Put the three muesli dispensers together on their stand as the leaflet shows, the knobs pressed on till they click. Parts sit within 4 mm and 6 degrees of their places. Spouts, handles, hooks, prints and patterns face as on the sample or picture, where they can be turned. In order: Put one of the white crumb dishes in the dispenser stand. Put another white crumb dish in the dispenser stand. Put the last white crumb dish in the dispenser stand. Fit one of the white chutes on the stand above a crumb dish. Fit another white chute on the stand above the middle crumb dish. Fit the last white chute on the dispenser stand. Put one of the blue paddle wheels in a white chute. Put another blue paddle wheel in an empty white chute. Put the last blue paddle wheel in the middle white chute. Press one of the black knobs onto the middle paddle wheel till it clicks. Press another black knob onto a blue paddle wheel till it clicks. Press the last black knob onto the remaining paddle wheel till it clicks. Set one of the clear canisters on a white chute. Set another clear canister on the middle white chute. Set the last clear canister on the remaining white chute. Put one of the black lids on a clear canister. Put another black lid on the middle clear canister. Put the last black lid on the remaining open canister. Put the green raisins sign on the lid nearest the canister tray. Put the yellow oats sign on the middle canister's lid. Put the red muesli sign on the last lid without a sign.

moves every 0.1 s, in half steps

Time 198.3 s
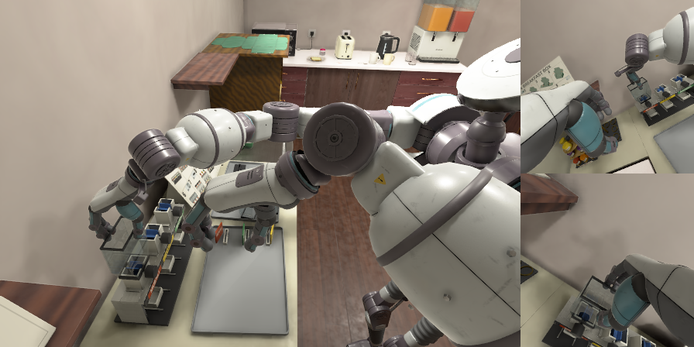C536 R416642373498600498400498504050t521522653i534592654m509592654e517608461 L489596330483599500599517498050t521477653i534407654m509407654e600587251

Rt502518497i499491498m500492498
Rt501506500i500497500m500497500
Rt500499500i500501500m500501500
hold
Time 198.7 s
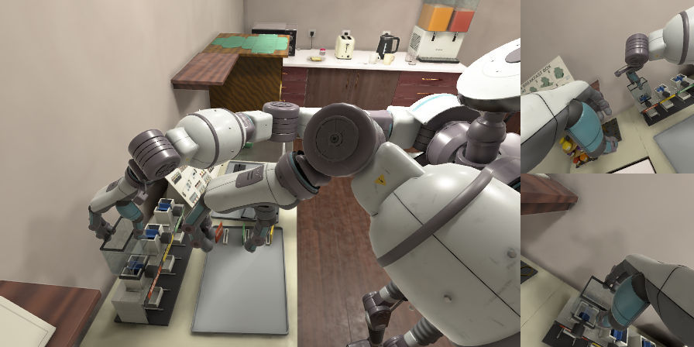C536 R416642373498600498400498504053t522520653i534593655m509593654e517608461 L489596330483599500599517498050t521477653i534407654m509407654e600587251

Ri500501500m500501500
Rt500499500i500501500m500501500
Rt500497500i500503500m500503500
Rt500493500i500507500m500507500
Rt500491500i500510500m500510500
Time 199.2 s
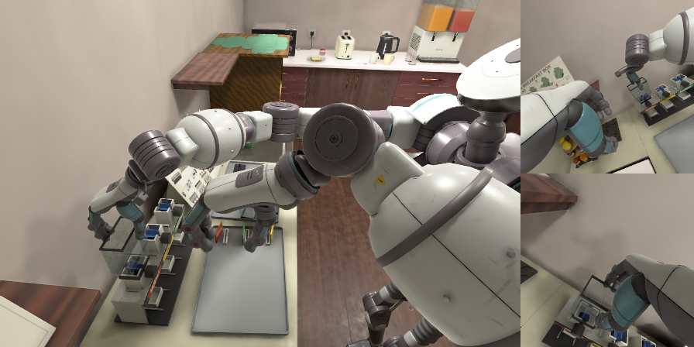C536 R416643373498600498400498504059t521517653i534597655m509597654e517608462 L489596330483599500599517498050t521477653i534407654m509407654e600587251

Rt500491500i500511500m500511500
Rt500495500i500507500
hold
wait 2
R500496500
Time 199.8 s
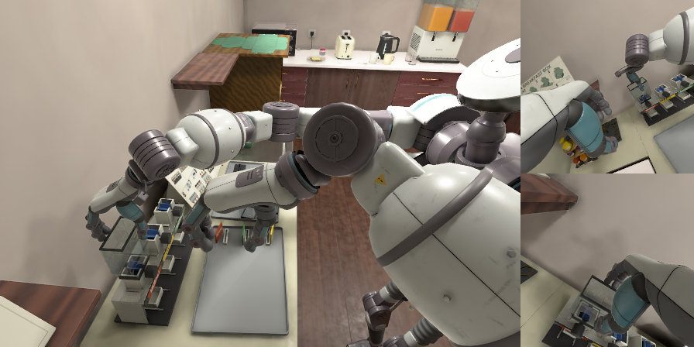C536 R416643373498600498400498504078t521509653i534607655m509607654e517608462 L489596330483599500599517498050t521477653i534407654m509407654e600587251

R500478500
R504456503
R516440519
R533442539502502499500
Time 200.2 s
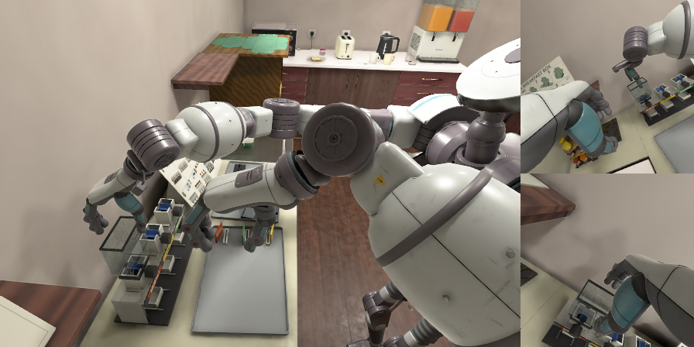C536 R417635374498600498400498504078t521509653i534607655m509607654e517605463 L488596329483599501599517498050t521477653i534407654m509407654e600587251

R552458563501504497500
R565476581499504498500
R571488592499506498500
R574492593e523512609
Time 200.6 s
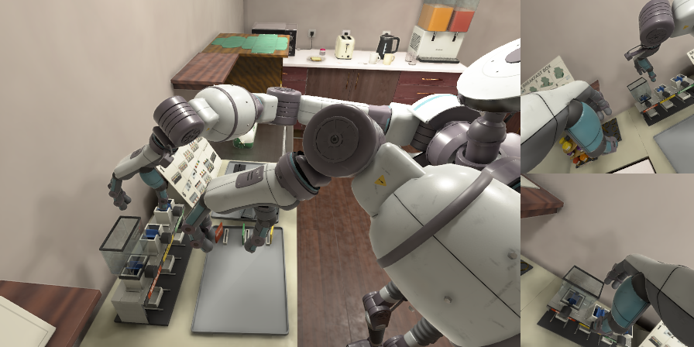C536 R429629390498600499400498507078t521509653i534607655m509607654e520603483 L489596330483599501599517498050t521477653i534407654m509407654e600587251

R574490588501504497500
R574492588501506497500
R574496588501506497500
R574498590501506497500
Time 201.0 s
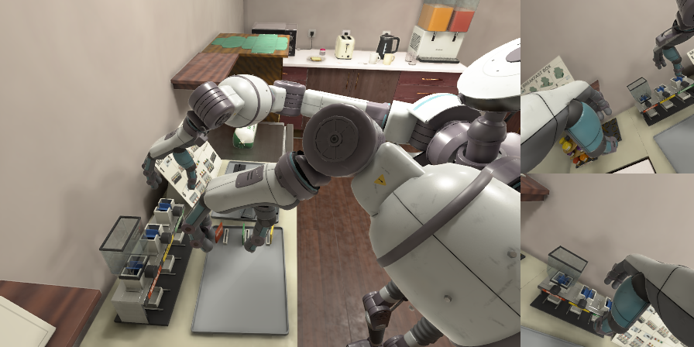C536 R444627408497600499401497511078t521509653i534607655m509607654e526605504 L489596329483599501599517498050t521477653i534407654m509407654e600587251

R573498591501506497500
R573500591
R573508591500504496500
R572516589501506497500
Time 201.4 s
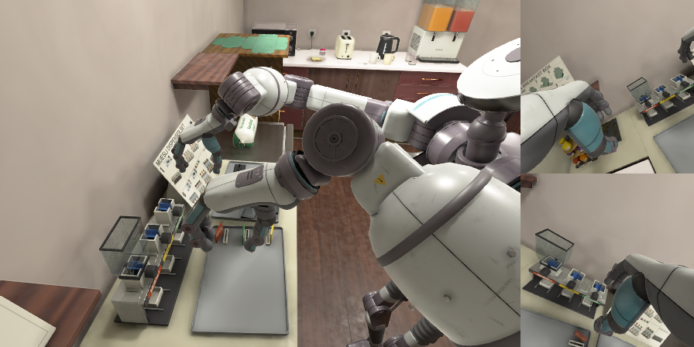C536 R459627427497600499401498514078t521509653i534607655m509607654e537607524 L489596330483599501599517498050t521477653i534407654m509407654e600587251

R568530587501506497500
R564546582501506497500
R558564576501506497500
R553576570501506497500
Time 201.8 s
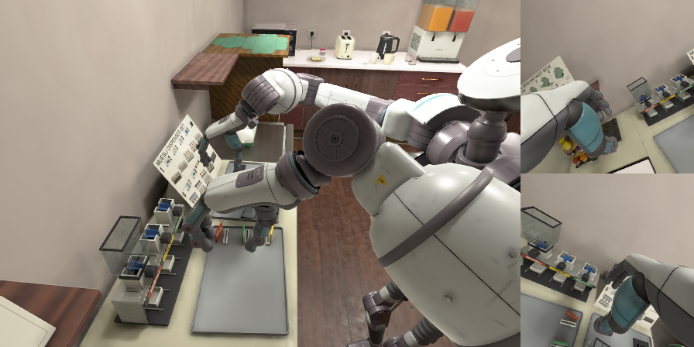C536 R472636444497600499402498518078t521509653i534607655m509607654e550611541 L489596330483599501599517498050t521477653i534407654m509407654e600587251

R548586563501506497500
R543588559501504497500
R542590557501504497500
R542590557501504497500
